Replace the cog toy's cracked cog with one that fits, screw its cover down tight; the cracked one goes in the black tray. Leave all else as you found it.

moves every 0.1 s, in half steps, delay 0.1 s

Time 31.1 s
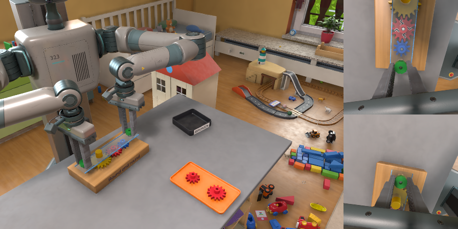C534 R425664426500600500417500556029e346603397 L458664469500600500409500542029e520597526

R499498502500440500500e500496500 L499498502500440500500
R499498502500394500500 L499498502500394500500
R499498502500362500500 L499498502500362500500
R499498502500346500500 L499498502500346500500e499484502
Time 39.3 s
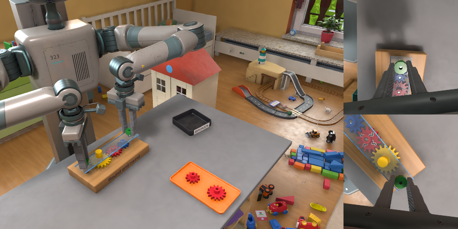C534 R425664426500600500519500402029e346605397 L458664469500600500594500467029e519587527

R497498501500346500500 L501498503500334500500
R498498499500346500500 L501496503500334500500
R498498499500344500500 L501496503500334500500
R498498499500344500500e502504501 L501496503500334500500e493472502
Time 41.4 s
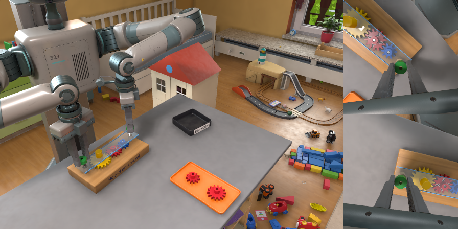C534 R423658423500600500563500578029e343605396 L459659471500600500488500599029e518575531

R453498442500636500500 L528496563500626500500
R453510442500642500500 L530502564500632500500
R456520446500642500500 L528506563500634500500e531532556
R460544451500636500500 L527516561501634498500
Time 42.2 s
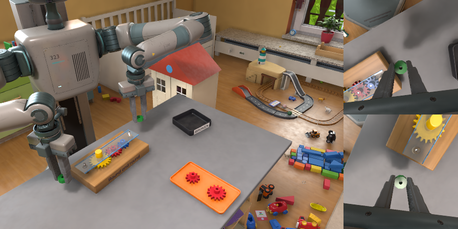C534 R412667409500600500593500462029e328608396 L466662487500600500590500543029e527584546

R498572499500534500500 L506592513500572500500
R499552502500520500500 L502580507500550500500e503554491
R499534502 L499562504500532500500
R499520502 L497544501
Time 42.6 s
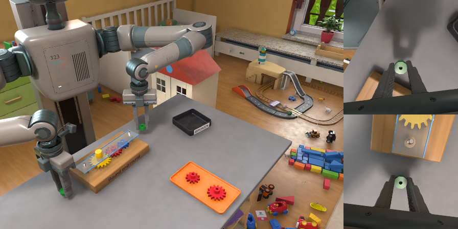C534 R411679408500600500581500441029e327614397 L468675490500600500600500501029e529595547

L499530502
L499518502
hold
hold
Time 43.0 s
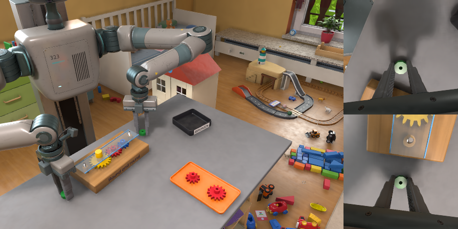C534 R411682408500600500579500439029e327616397 L468682490500600500600500494029e529598546

hold
hold
R499498502500500500540 L499498502500500500515
R499498502500500500540
R499498502500500500534
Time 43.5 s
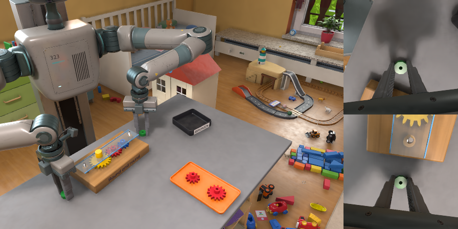C534 R411682408500600500579500439052e327616397 L468682490500600500600500494044e529598546

hold
R499480502 L499482502498502499500
R501450503503500499500 L499456502498504499500
R501410504507500494500e496454499 L501434503498526499500
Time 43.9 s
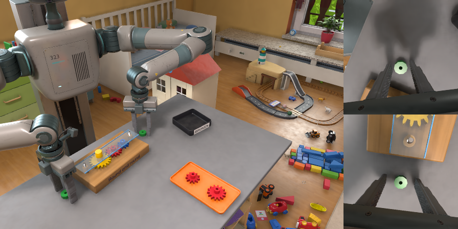C534 R411682408500600500579500439070e327616397 L468682490500600500600500494044e529598546

R502376507512500490500 L503430503497566497500
R512362519518500485500 L504438506496604494500
R530368541521500482500 L506452507496630494500e502474518
R552396568523500483500 L508462507496640492500e505480521
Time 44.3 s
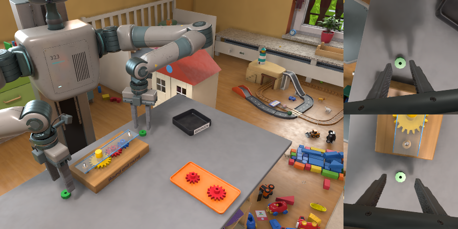C534 R412667409504600505579500439070e325609397 L468672490501600498595499469044e529593548

R570436594523500483500 L510470508497646490500e505484521
R582472613523500485500 L507476509497646490500e504492518
R590494622521500484500 L508478507498648489500e506496519
R589504622520500486500 L506478507498648487500e505494517
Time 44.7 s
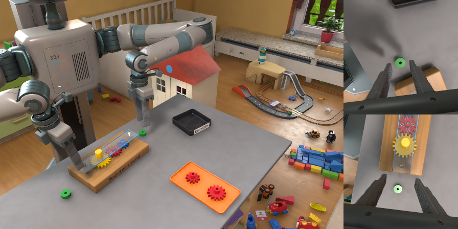C534 R421654420513598517579500439070e330605396 L469667491502600495549495413044e530590551

R587506617518500485500 L506480507497648486500e505496521
R578506607517500487500 L505480508497646484500
R566504592515500488500 L505480508500644483500
R552504572512500491500 L506482507500632483500
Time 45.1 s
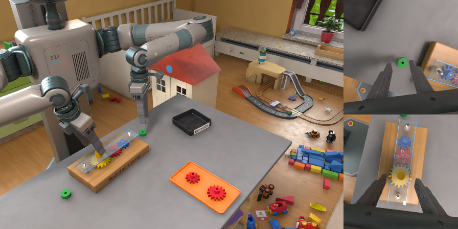C534 R434655438520595526579500439070e341608396 L470664492504600491474493404044e530589554

R536502552509500493500 L504484506502618484500
R524500532 L504486506500594487500
R512500519 L502490505502568490500
L501492503500544494500e500494506
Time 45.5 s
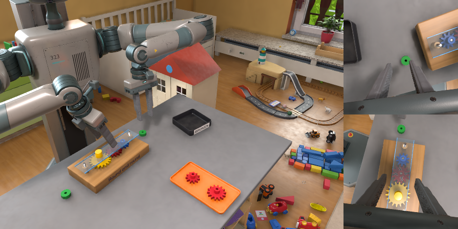C534 R441656447523592531579500439070e348611397 L471662493506599488421497439044e531589556

hold
hold
hold
hold
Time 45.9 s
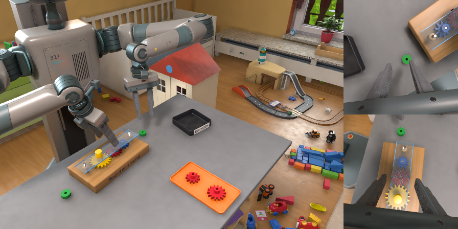C534 R442656449524592531579500439070e349611397 L472661493506599487411500455044e531588557

hold
hold
hold
R498498499
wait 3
R498518499
R496538499
R496556499
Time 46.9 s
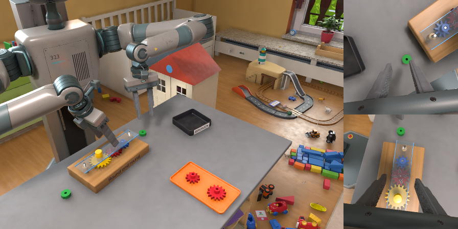C534 R442657448524592531579500439070e348612397 L472661493506599487411500455044e531588557

R496560499
R497552501
R499538502
R499524502
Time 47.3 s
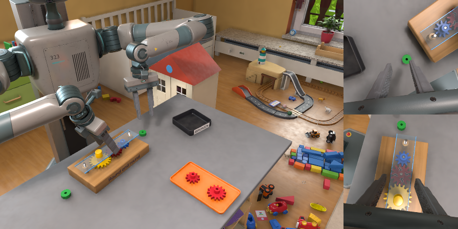C534 R442666448524592531579500439070e347617397 L472661493506599487411500455044e531588557

hold
hold
hold
hold
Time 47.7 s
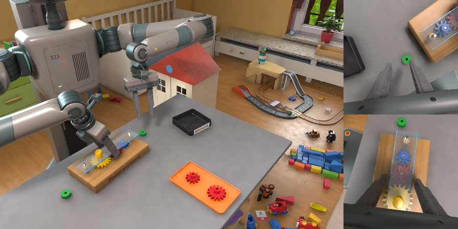C534 R442668448524592531579500439070e347618397 L472661493506599487411500455044e531588557

R499498502500500500495 L499500502500500500495
hold
R499498502500500500495
hold
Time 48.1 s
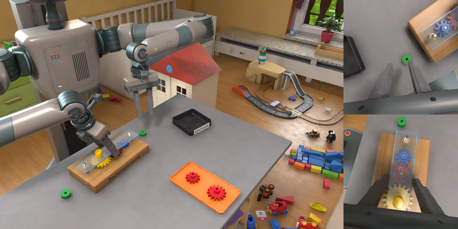C534 R442668448524592531579500439060e347618397 L472661493506599487411500455039e531588557

R497498501498500499495
hold
R497498501500500500495
hold
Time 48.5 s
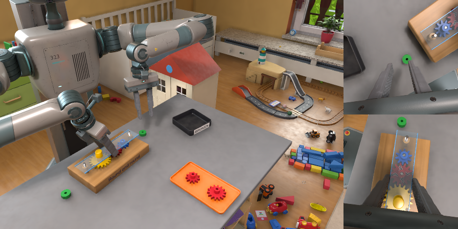C534 R442668448524592531579500439054e347618397 L472661493506599487411500455039e531588557

R499496502
R499484502
R499470502500500500495
R499456502
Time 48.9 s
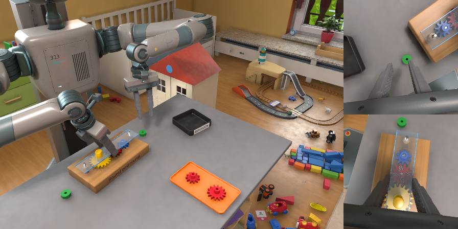C534 R442667448524592531579500439054e347618397 L472661493506599487411500455039e531588557

R499450497
R498442476
R496440447 L495496496
R495452409e472474496 L477492468494508498500
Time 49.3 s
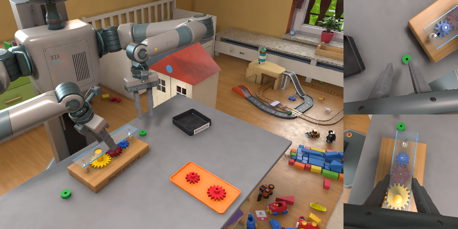C534 R442659445524592531579500439053e347613397 L472661493506599487411500455039e531588557

R491470378e467484497 L458484436490514498500
R491484356e469490497 L440480408486522497500
R490492345e477496498 L431480396484524496500
R491494343e485496499 L428478393482526496500
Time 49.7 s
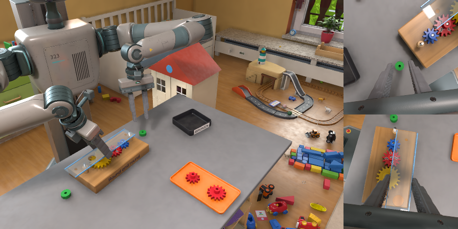C534 R441655429523592532579501439053e343611396 L466660484506598482408499462039e529586550

R490494345 L427476390481526495500
R491496350 L427476392481526495500
R491496356 L427476392481524495500
R493498374 L430482395481524495500
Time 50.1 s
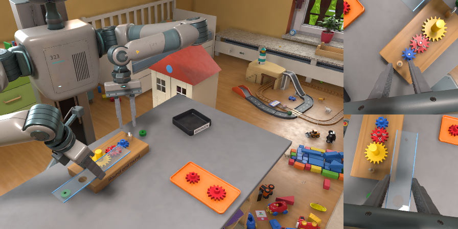C534 R440655405524592532579501439053e341611396 L455656467506596473403499475039e522585534

R494498394 L436490402483522494500
R497498422 L449510424487518495500
R498496446 L465528449491512497500
R498496470 L482536474
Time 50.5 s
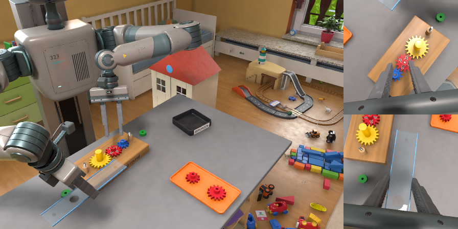C534 R439655388524592532579501439053e344610396 L446656453505594465401500486039e515585521

L493532491
L498520499
L497510501
hold
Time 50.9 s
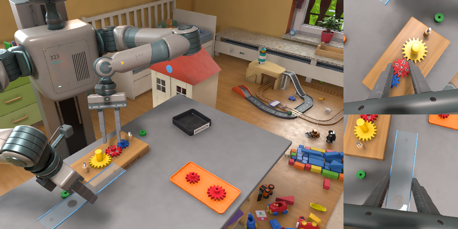C534 R439655386524592531579500439053e345609397 L444661450505593463401500487039e513589518

L499500502
hold
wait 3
R502498505
L501498504
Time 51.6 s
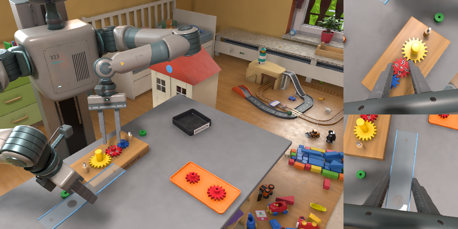C534 R439655385524592531579500439053e345609397 L444661450505593463401500487039e513589518

hold
R501496503
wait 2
L500512500
L500524500
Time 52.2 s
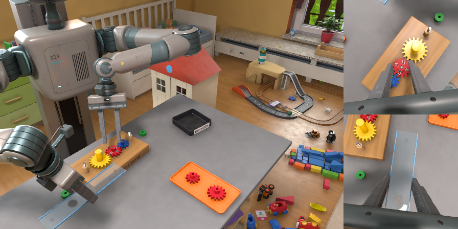C534 R439655386524592531579500439053e346609397 L444661450505593463401500487039e514589518

L500536500
L499536502
L499532502
L499524504
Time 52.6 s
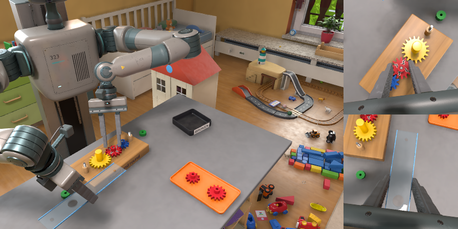C534 R439655386524592531579500439053e346609397 L444666450505593463401500487039e514593517

L501514503
hold
hold
hold
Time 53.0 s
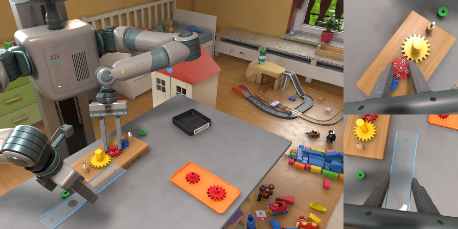C534 R439654386524592531579500439053e346609397 L444668450505593463401500487039e514594517

hold
L499498502498500499494
hold
L499498502500500500494
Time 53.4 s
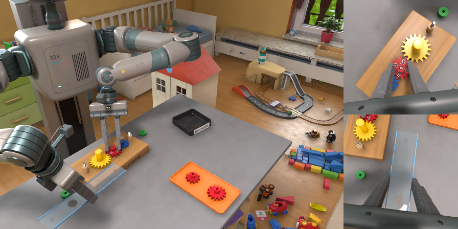C534 R439654386524592531579500439053e346609397 L444669450505593463401500487033e514595517

hold
L499498502500500500494
hold
L499498502500500500494
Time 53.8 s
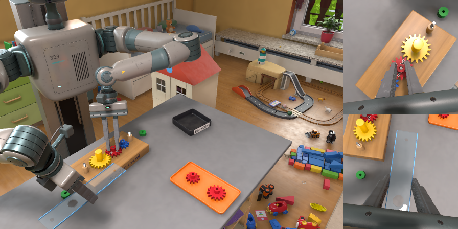C534 R439654386524592531579500439053e346609397 L444669450505593463401500487021e514595517

hold
L501498503
hold
L501490503497500501494
L501476504
L499460504
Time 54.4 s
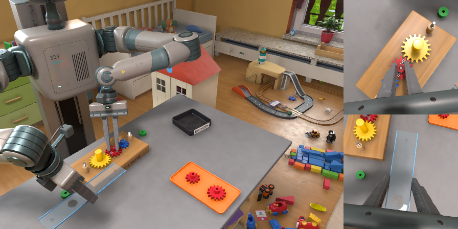C534 R439655386524592531579500439053e346609397 L444668450505593463401500488018e514594517

L499446504500500500500
L507434509500498500500
L523420519502494501500
L549426539502486501500e526446558
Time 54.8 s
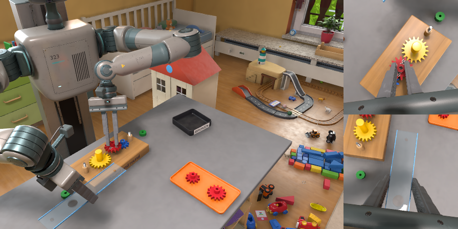C534 R439655386524592531579500439053e346609397 L444662450505593463401500487018e514590518

L585444565504476501500
L611470585504468501500
L629486601504462501500
L636496605504460501500
